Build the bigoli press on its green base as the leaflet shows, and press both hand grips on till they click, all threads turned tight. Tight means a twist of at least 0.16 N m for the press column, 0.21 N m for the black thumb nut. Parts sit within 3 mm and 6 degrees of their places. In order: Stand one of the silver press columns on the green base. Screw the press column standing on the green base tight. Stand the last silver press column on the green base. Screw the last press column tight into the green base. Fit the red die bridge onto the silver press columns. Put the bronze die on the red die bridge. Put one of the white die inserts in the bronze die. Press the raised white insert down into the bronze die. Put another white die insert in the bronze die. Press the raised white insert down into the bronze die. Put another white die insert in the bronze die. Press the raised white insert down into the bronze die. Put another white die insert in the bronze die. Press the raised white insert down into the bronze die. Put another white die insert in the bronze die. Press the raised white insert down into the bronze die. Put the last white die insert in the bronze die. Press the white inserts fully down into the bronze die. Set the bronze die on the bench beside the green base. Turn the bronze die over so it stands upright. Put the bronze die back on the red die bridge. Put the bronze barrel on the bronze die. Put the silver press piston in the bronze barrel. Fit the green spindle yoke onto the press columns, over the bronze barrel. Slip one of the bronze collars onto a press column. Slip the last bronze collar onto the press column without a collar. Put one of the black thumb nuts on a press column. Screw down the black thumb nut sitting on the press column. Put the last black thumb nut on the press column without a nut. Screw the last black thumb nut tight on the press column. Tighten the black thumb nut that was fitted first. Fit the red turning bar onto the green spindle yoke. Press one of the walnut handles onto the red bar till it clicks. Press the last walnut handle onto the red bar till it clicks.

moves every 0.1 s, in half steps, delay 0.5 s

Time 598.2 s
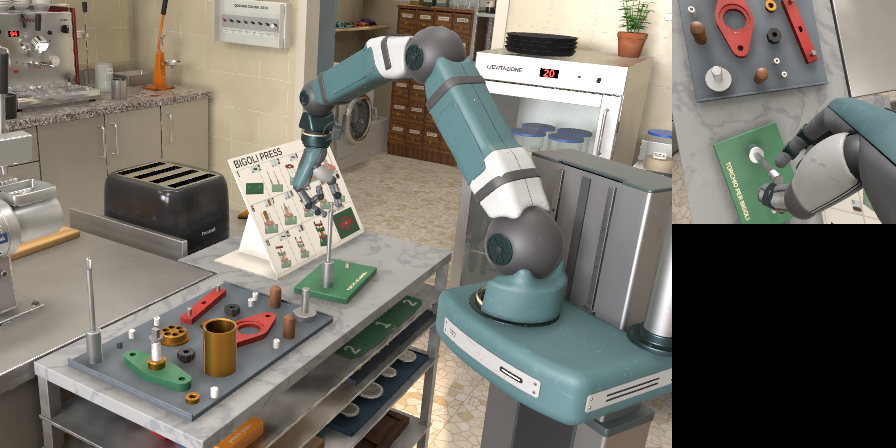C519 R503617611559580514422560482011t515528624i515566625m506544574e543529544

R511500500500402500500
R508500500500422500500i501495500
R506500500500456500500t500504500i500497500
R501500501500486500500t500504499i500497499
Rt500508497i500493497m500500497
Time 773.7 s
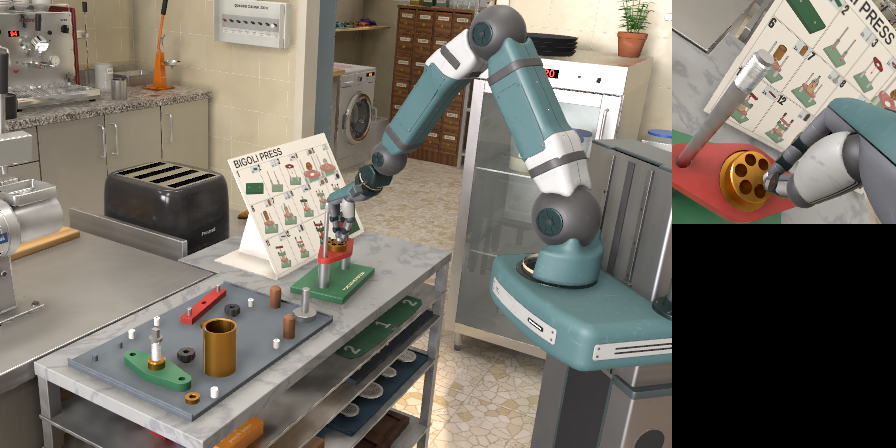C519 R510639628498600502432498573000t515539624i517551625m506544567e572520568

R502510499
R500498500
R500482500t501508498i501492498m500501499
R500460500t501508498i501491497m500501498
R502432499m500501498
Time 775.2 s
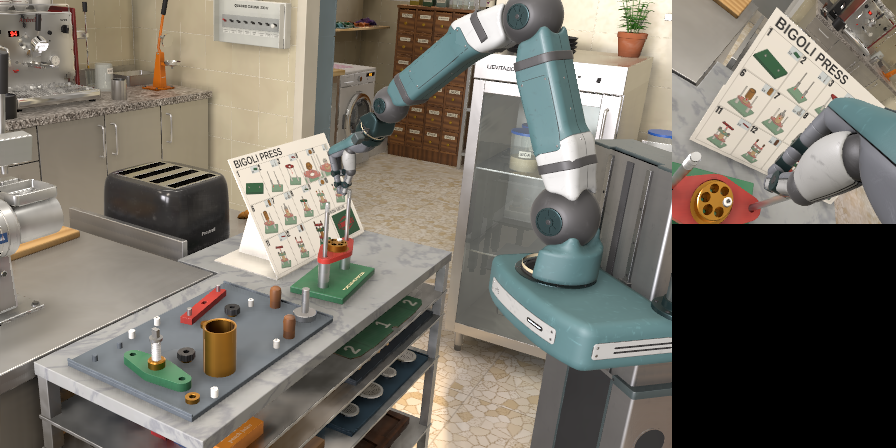C519 R508610626499600501430499571000t515540624i517550625m506545564e584511554

R424538424498480501500i500501500
R424540427501480502500m500500501
R425542429501482502500
R431554434498484501500
R441568439500486500500
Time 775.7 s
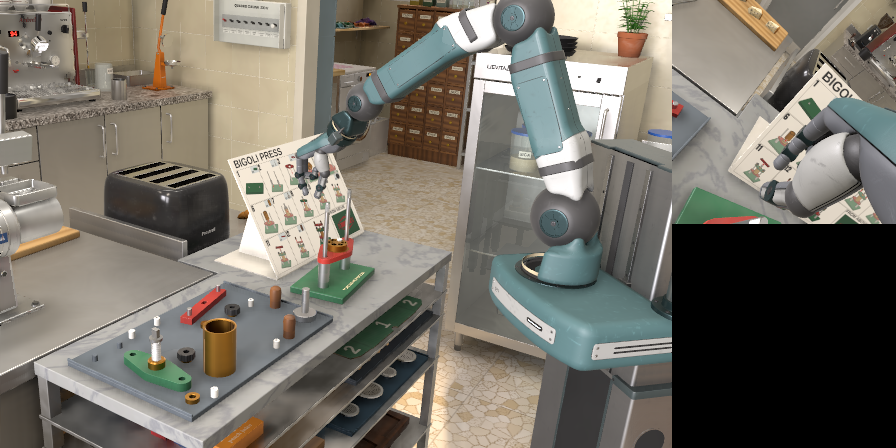C519 R491611610501600500418500557007t515531624i515563625m507544572e578512553

R454586454501488502500
R470596470
R485598483498498501500
R495590494
R500568497
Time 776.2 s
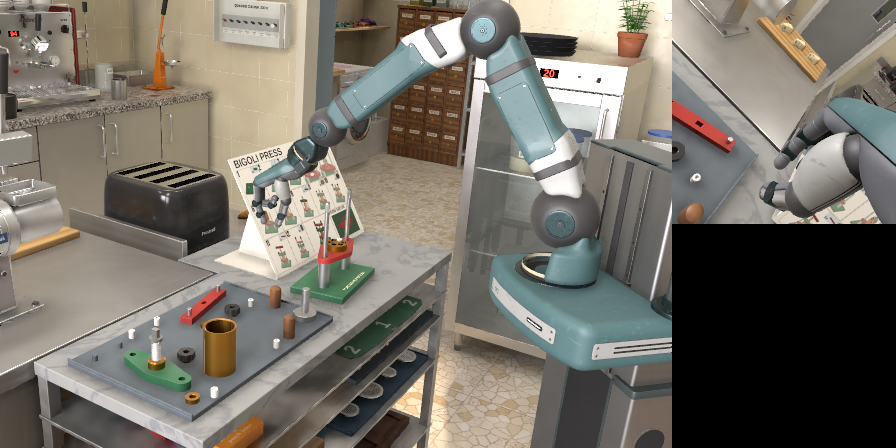C519 R471622592501600500409501542008t515530624i515563625m507544574e564518553

R502542499
R502522499
hold
hold
hold
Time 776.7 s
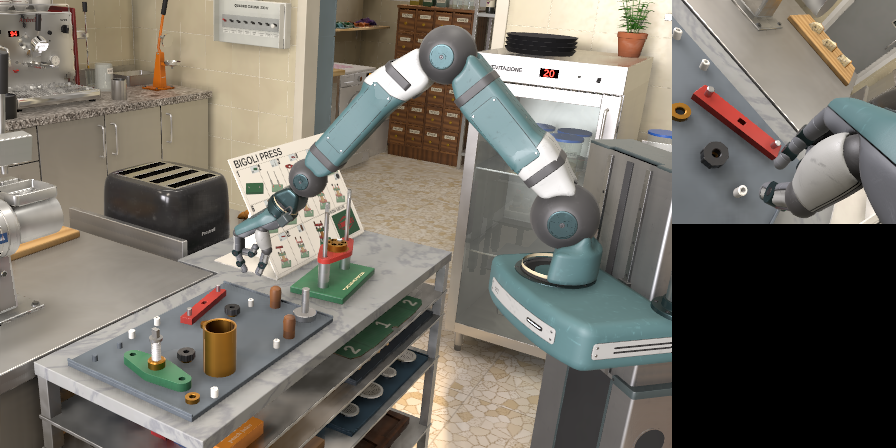C519 R464647585500600500407501537008t515530624i515563625m507544574e548530556

R500510500
R500522500
R500530500
R500532500
R500528500
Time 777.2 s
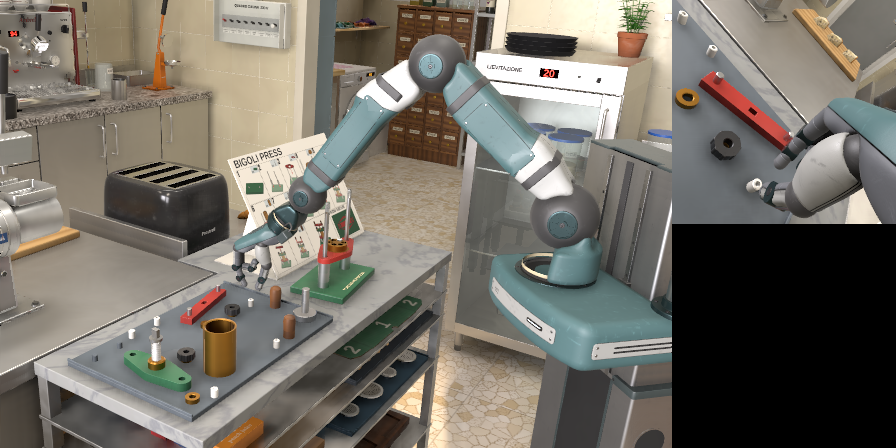C519 R464653584500600500407500537008t515530624i515563625m507544574e545533557

R500520500
R500512500
hold
hold
Rt500504500i500496500
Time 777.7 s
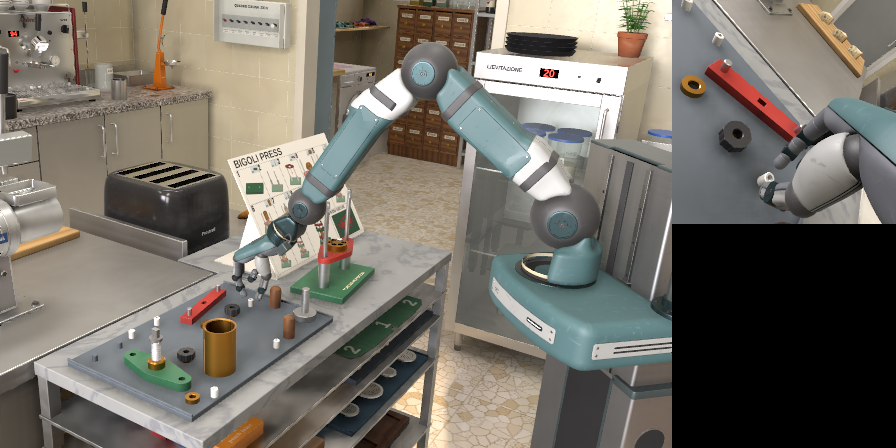C519 R464659584500600500407500537008t515530624i515563625m507544574e543537558

hold
Rt500504500i500495500
Rt500504500i500495500
Rt500504500i500495500
Rt501502499i501497499
Rt501507497i501493497m500500498
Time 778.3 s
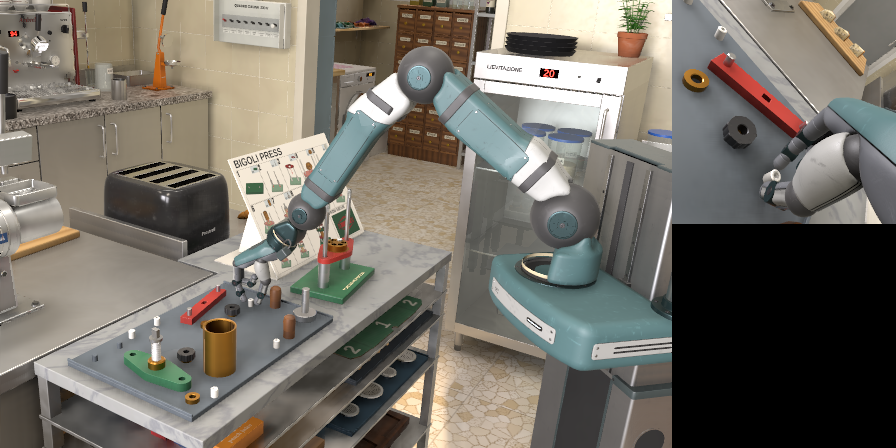C519 R464662585500600500407500537006t515532624i515562625m507544574e541538558

Rt501512496i502489495m500500497
Ri502489496m500500497
Rt501512496i502489496m500500497
Rm500500497
Rm500500497
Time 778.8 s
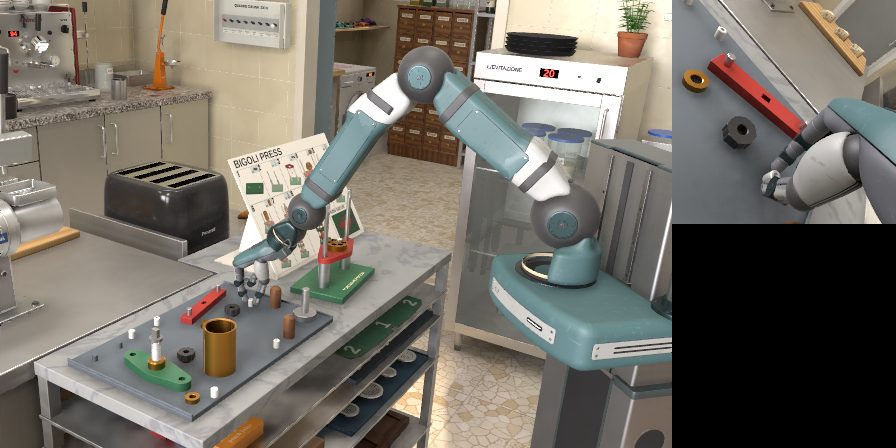C519 R464661585500600500407500537001t515534624i516558626m507544574e541538558

Rm500500497
R501498502
R501482502m500500497
R500462500
R502436499m500500497
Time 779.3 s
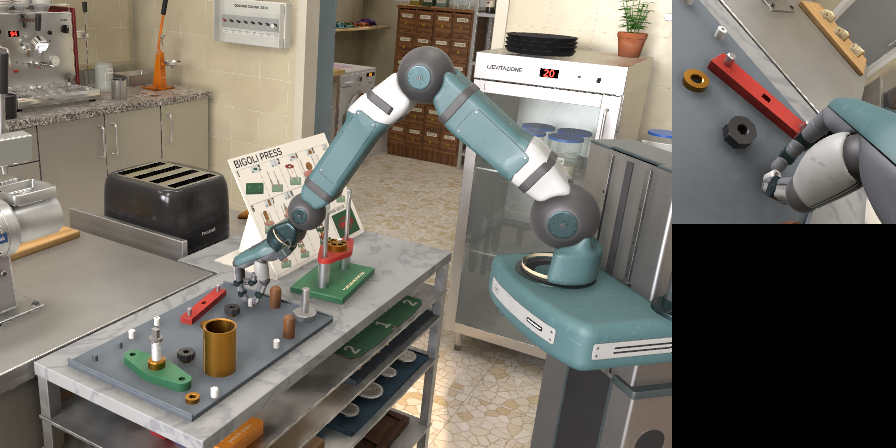C519 R464662585500600500407500537000t515536624i516557625m507544569e541538558

R502414499
R501402502
R502398503m500501498
R514400512500502500500
R528404524500506500500
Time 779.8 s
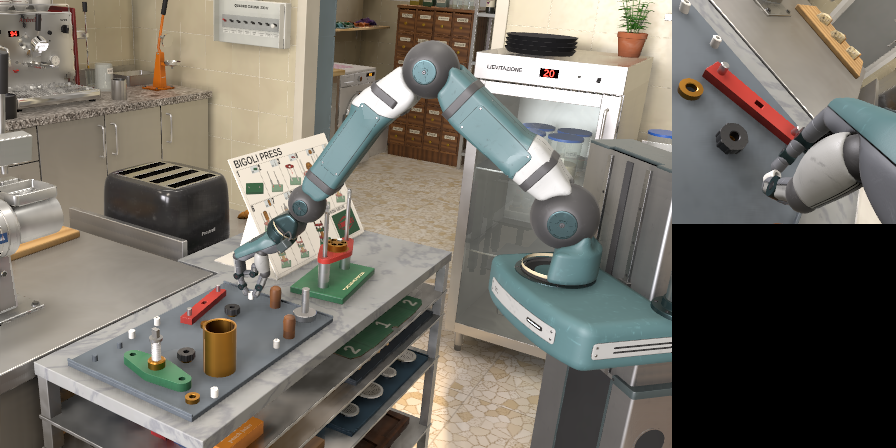C519 R464656585500600500407500537000t515536624i516557625m507544565e543536558

R546418538500510500500
R558434549499514498500
R568448559499516498500
R575458564500518500500
R577464565500518500500
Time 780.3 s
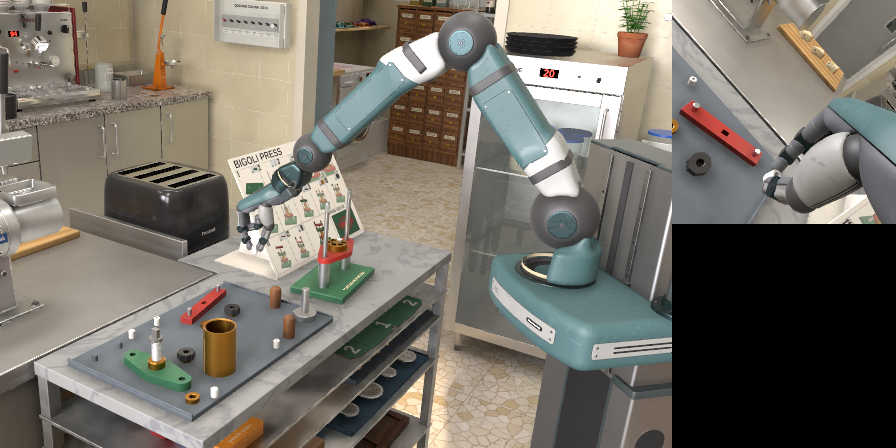C519 R466629586500600500408500538000t515536624i516557625m507545563e556523553

R576466566500520500500
R577466567499520498500
R578466569500520497500
R580474568502520499500
R576490566500520500500
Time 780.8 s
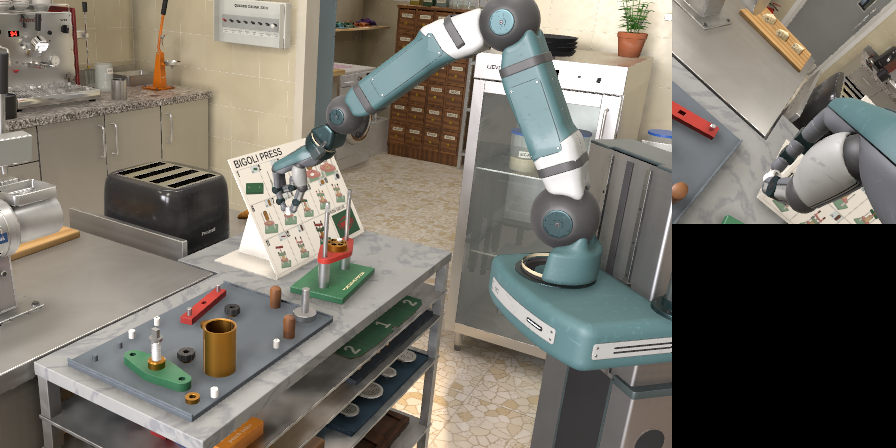C519 R483613600499600500414499551000t515536624i516557625m507545562e573514551

R562524554500518500500
R545556541500512500500
R526580525500506497500t503511496
R514592512
R505594504
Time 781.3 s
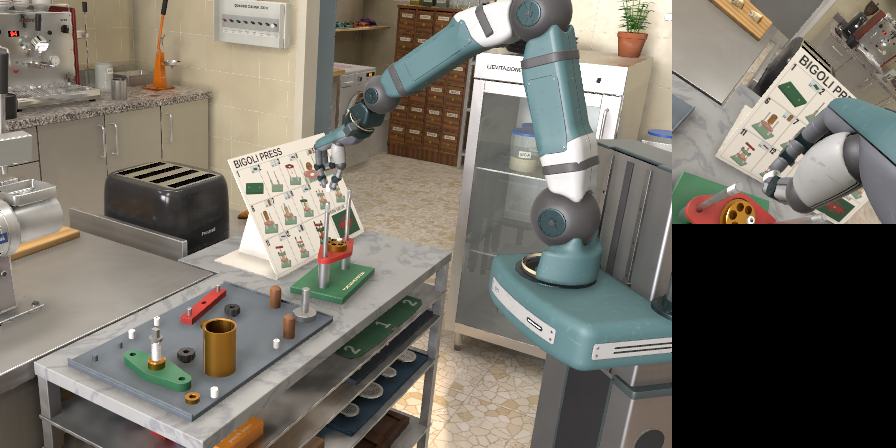C519 R504605617499600500425500567000t515536624i516557625m507545562e585510550

R501586502
R501564502
R500540500
R502518499
hold
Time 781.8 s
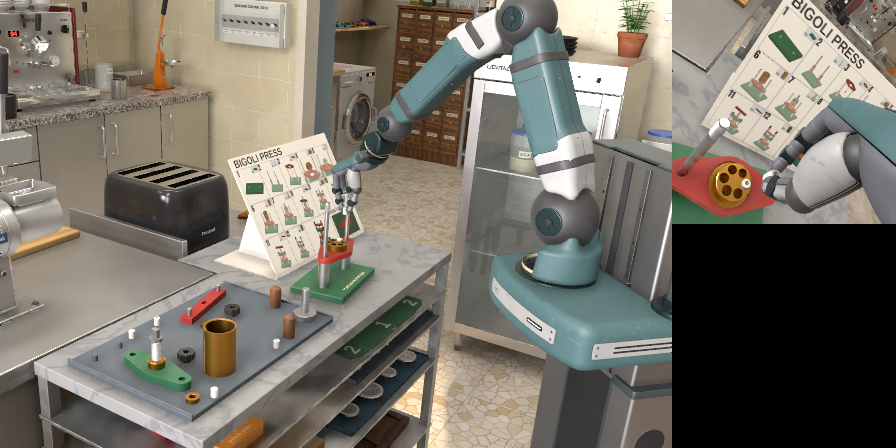C519 R512624625501600500431501572001t516536624i516557625m507545562e581512557

hold
hold
hold
R500506500
R497514500t501511497
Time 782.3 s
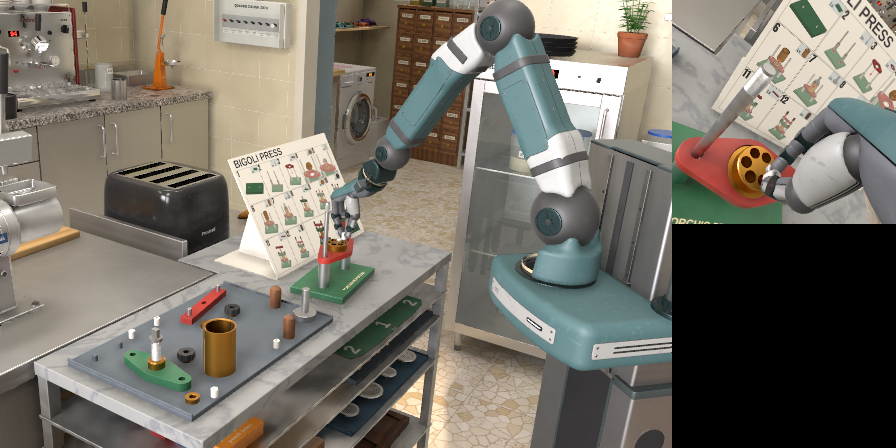C519 R512636625500600500431500572001t516536624i516557625m507545562e575517564

R497516500
R500512500
R500510500
R502512499
R500512500
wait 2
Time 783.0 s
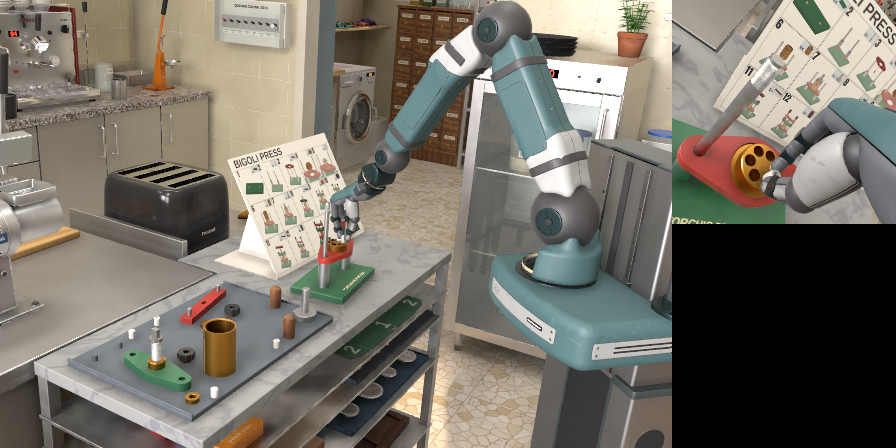C519 R512638625500600500431500572001t516536624i516557625m507545562e573518566

R502508499t501509497i501493497
R502506499t500503499i500498499
R502502499t500499500i500501500
R502498499t500497500i500503501
R500492500
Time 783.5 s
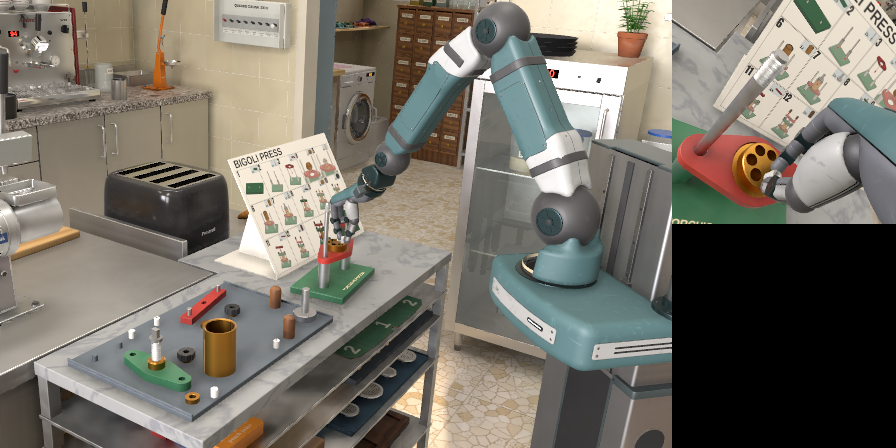C519 R512639625500600500431500572001t516535624i516556624m507545562e573518566

R501488502
R500486503i499502500m500500501
R500486503t500499500i499503500m500499505
Ri499503500m500499504
Rm500499507
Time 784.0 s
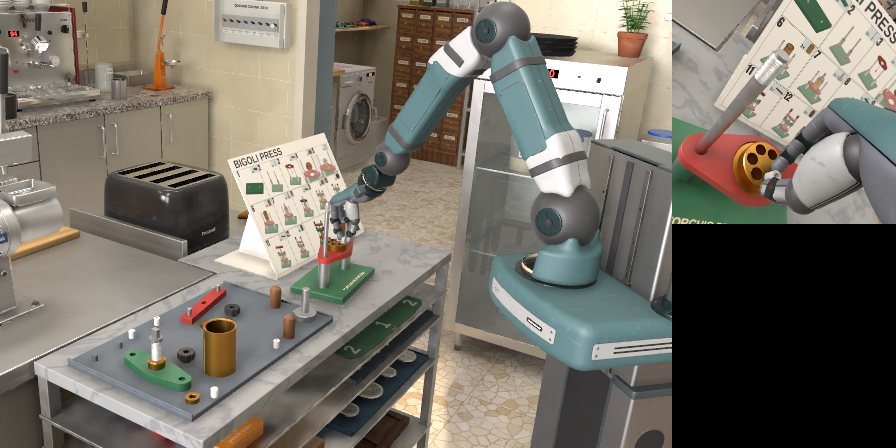C519 R512639625500600500431500572003t516533624i516557624m507545562e573518566

Rt499504500i500497500m499499508
hold
Rt500504500
Rt500504500i500496500
Rt500504500
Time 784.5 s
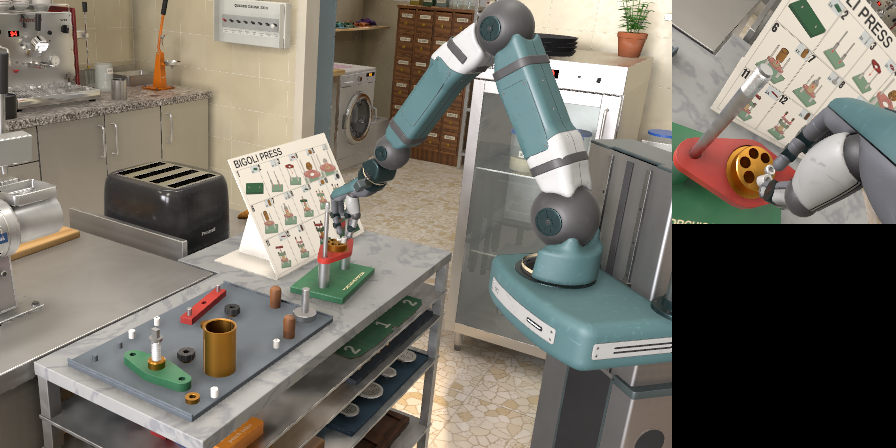C519 R512636625500600500431500572007t516531624i516562625m507544566e575517565

Ri500496500
Rt500504500i500496500
Rt500504500i500496500
Rt500504500i501496500
R500504500t500501499i500498499
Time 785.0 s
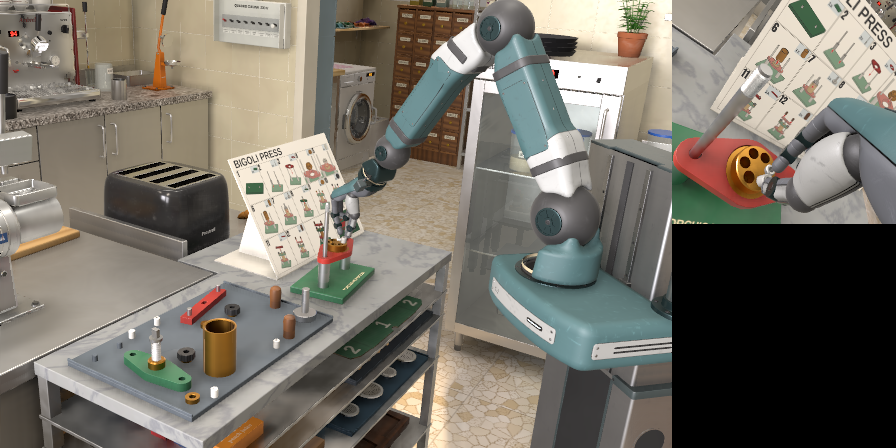C519 R512636625500600500431500572000t515536624i516558625m506543574e575517565

R500510500t500506498i501493498m500500499
R502514499t501505498i501494498m500500497
R502518496t501506498i501494498
R504522495t501507498i501493498m500500497
R504526495m501500497
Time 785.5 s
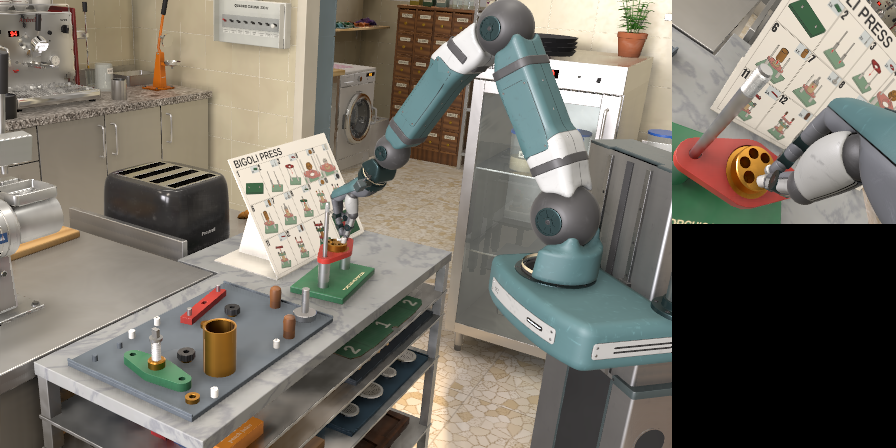C519 R512636625500600500431500572000t515541624i516554626m506543574e575517565

R504528495m501500497
R504532495m500500497
R505534496
R506538495
Rm500501498
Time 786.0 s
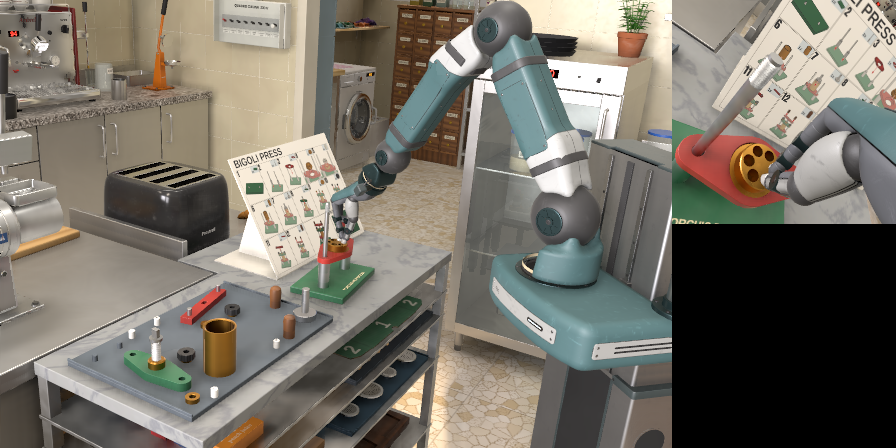C519 R512638625500600501431499572000t515541624i517552625m506543571e573518566

hold
R505538494t501508498i501493497m500501498
hold
R506536495m500501498
R505530496
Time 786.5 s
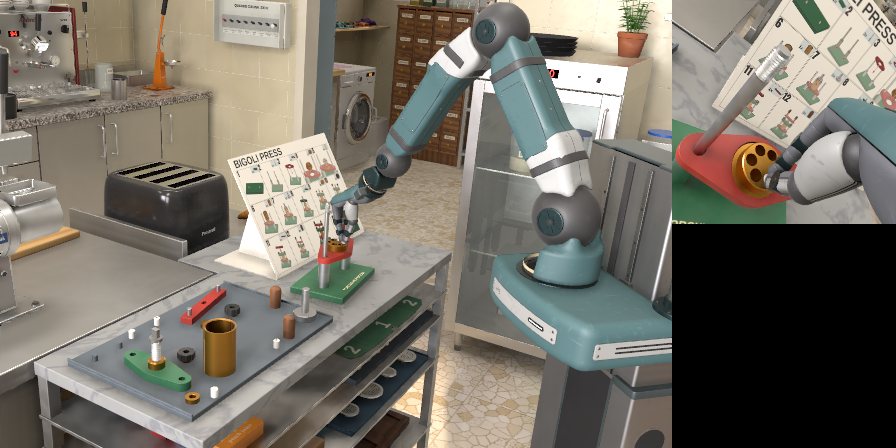C519 R512639625499600502431498572000t514541624i517551625m506543567e572519567

R503520498
R502510499
R503498500m500500499
R503482500
R500462500
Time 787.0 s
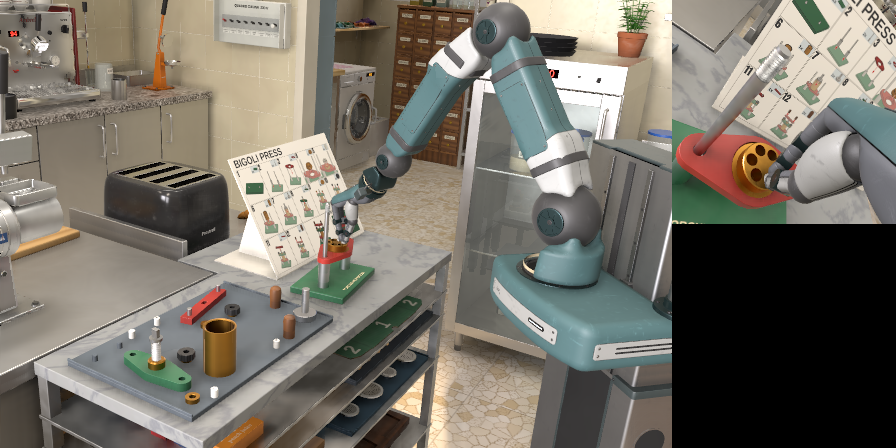C519 R512639625499600502431498572000t514542624i517552625m506545564e573519567

R500434500
R500414500
R500402500
R499400498
R496404488500498500500
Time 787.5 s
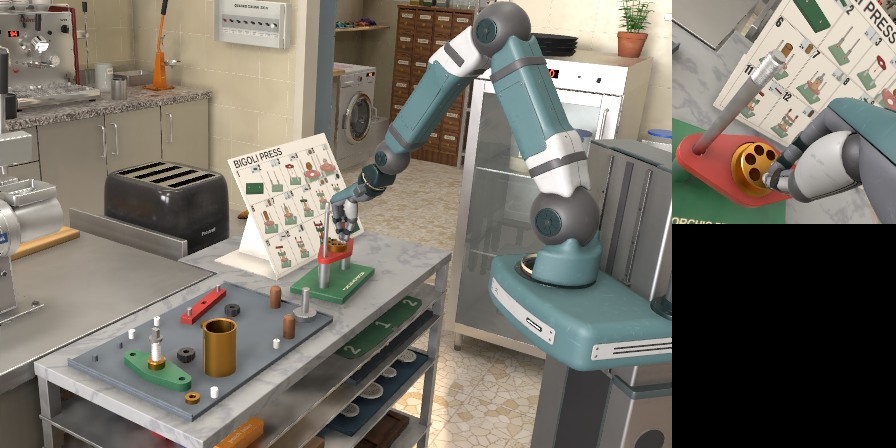C519 R512638625500600500431500572000t514542624i516552625m506545563e574518565

R490418473500496500500
R482452451500490500500t501502499i500496499m500500502
R473488433500484500500t501493500i500505500m500498506
R467520418500482500500t501488500i499511500m500497508
R465540412499480498500t500489500i499511500m500499508
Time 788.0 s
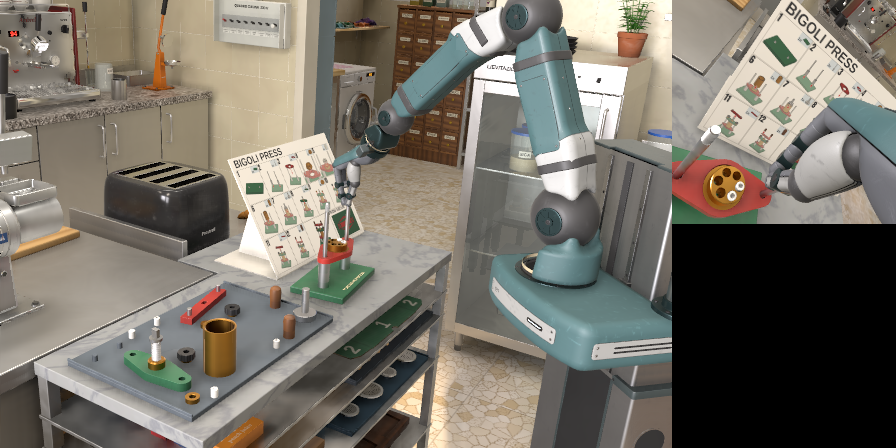C519 R512615625500600500431500572000t514542624i516552625m506545563e584511555

R465548409499480498500
R464550410498480501500t500497500i499504500m500501503
R462548408498478501500m500500502
R464548407500478500500
R464550407500478500500
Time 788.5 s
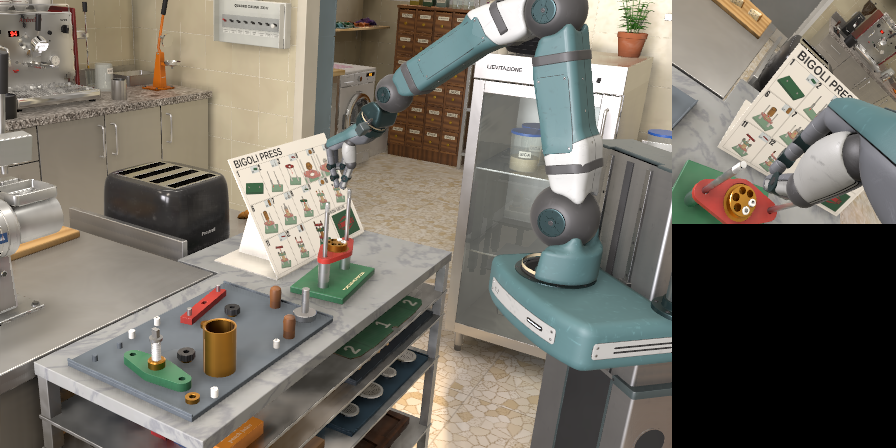C519 R507605611500600501423499564000t515537624i516556625m506543568e590508546

R465550409498478501500
R464548407498478501500
R466548406500476500500
R466550406500476500500
R464550407498478501500
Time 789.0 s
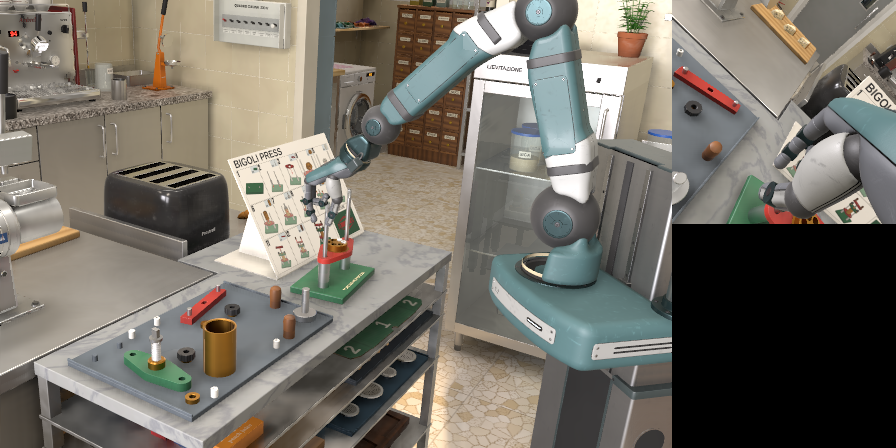C519 R498618587500600500412500547009t515530624i515564625m506543574e584509544

R464550407498478501500
R466552410498480501500
R474560427498484501500
R482568449500488500500
R490558473
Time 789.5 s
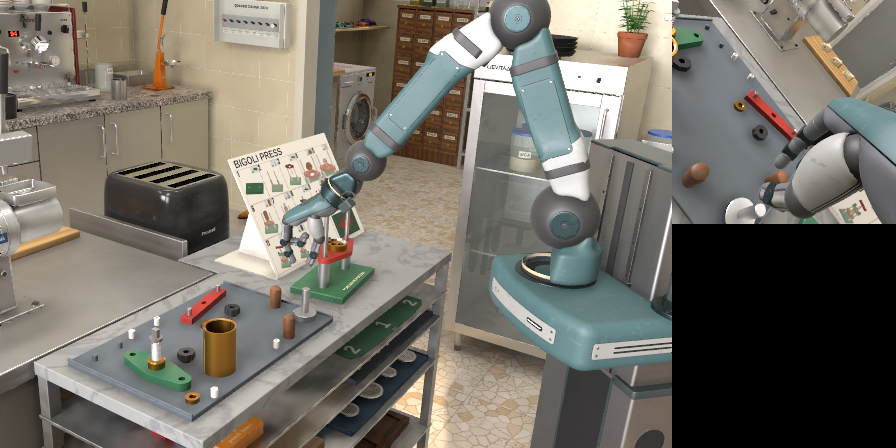C519 R489632563500600500404500527009t515530624i515564625m506543574e573512543

R496540488
R499520496
hold
R500500500
hold
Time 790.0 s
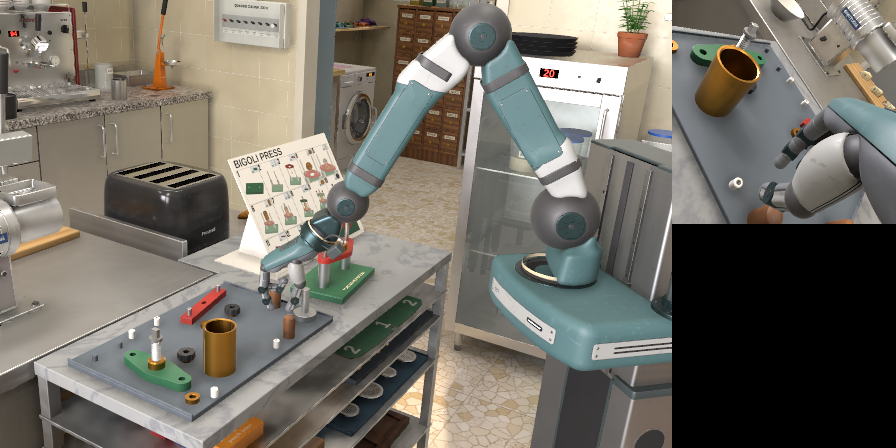C519 R482647544501600500401501511009t515530624i515564625m506543574e557520539

R500502500
R500510500
R500520500
R499528498500500500500
R499534498
R500528500
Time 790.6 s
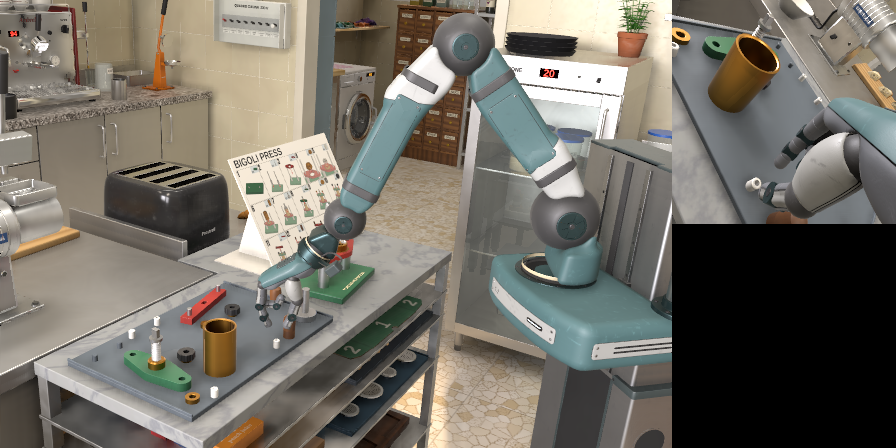C519 R481653542500600500400500510009t515530624i515564625m506543574e553523539

R500520500
R500512500
hold
hold
Rt500505500i500495500
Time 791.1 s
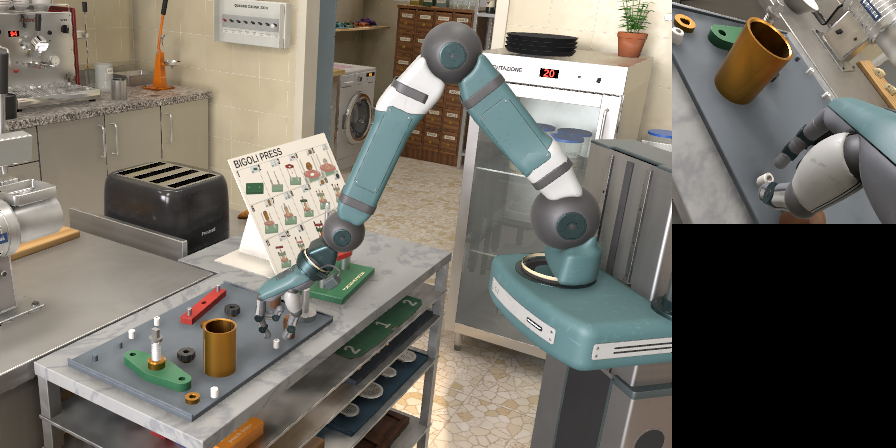C519 R481660542500600500400500510009t515530624i515564625m506543574e548527540

hold
Ri501495500
Rt500504500i501495500
Rt500504500i501494500
Rt500501499i500497499
Rt501506498i501493497m500500498
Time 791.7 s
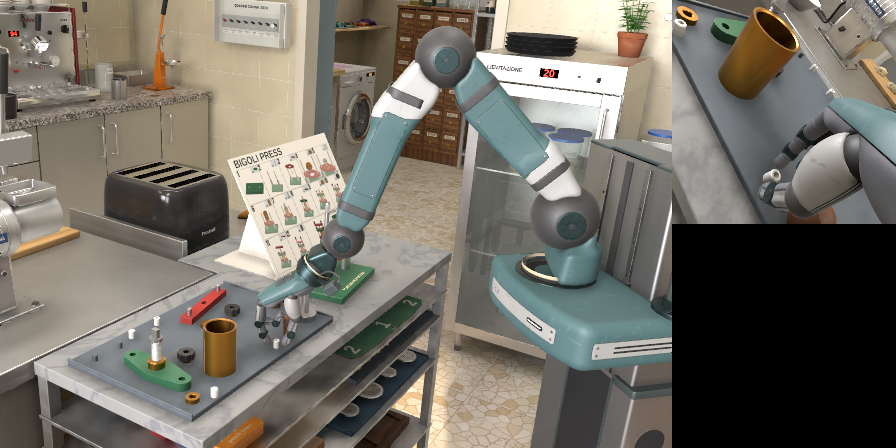C519 R481662542500600500400500510008t515530624i515564626m506543574e546529540

Rt501511496i502489495m500500497
Rt501513496i502489496m500500497
Ri502489496m500500497
Rt502513496m500500497
Rm500500497
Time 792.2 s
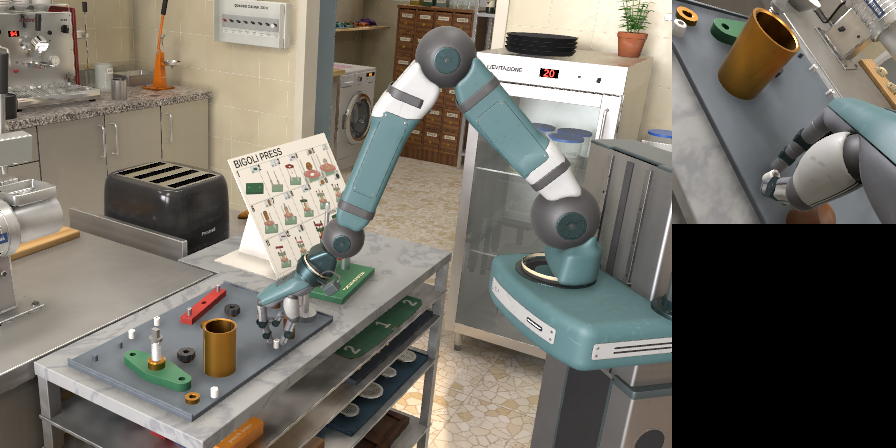C519 R481661542500600500400500510001t515534625i516558626m506543574e546529540

Rm500500497
R500496500
R500482500m500500497
R501464502
R503438508m500500497
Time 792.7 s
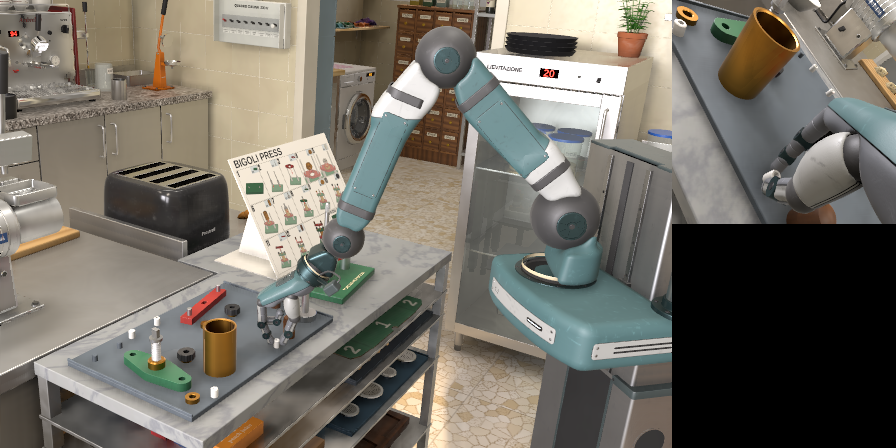C519 R481662542500600500400500510000t515535624i517557625m506544570e546529540

R506420518500504500500
R512414536500508500500
R516418553500512500500m500501498
R520430567500516500500
R524442579500520500500
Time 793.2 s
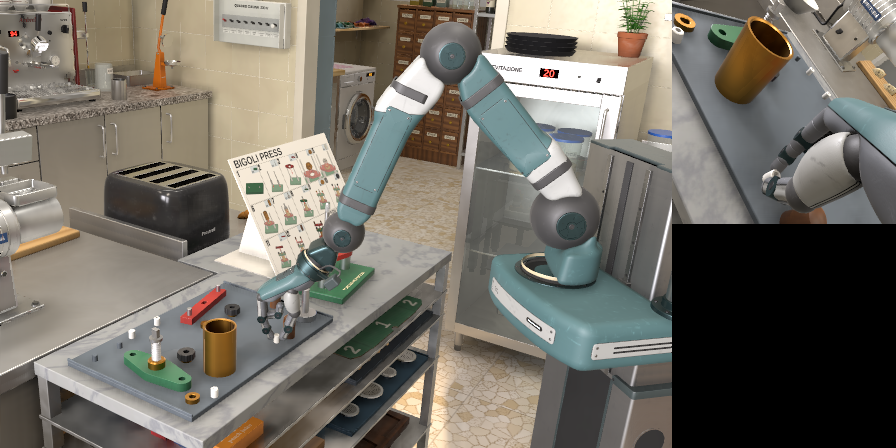C519 R481658542500600500400500510000t515535624i517557625m506544566e549526540

R525448588500522500500
R525452591500522497500
R525454591500522497500
R526454593502522499500
R529454593503522500500
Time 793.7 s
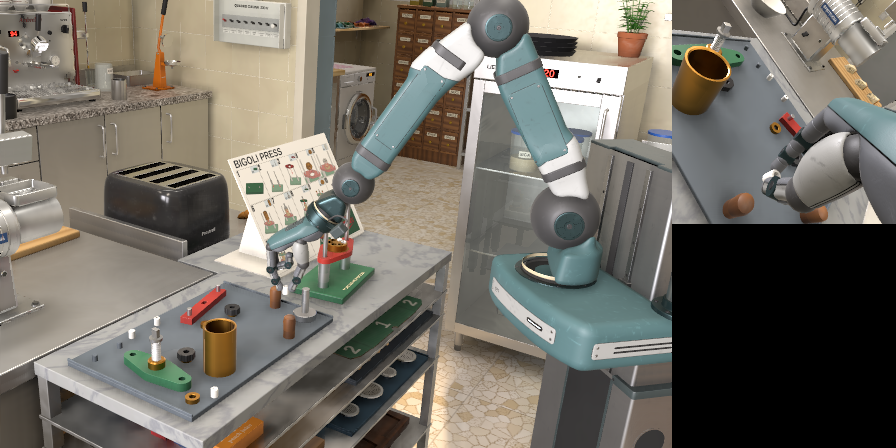C519 R484636553500600500402500519001t515535624i517557625m507545563e567515541

R529454593503522500500
R527454594502522499500
R527456594502520499500
R529454593502520499500
R529454593500520500500
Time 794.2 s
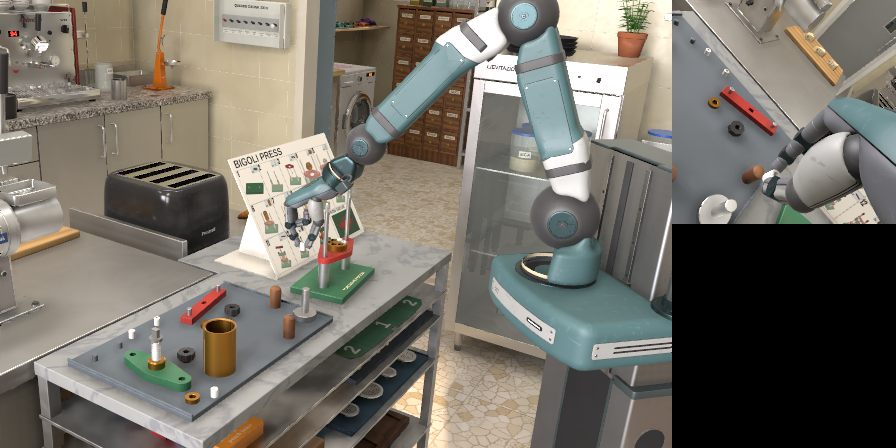C519 R491623576500600499408500539001t515535624i517557625m507545562e579510544

R529456593500520500500
R528462591500518500500t503513496i501489496
R527480584502516499500
R526506575502514499500
R519544556500510500500
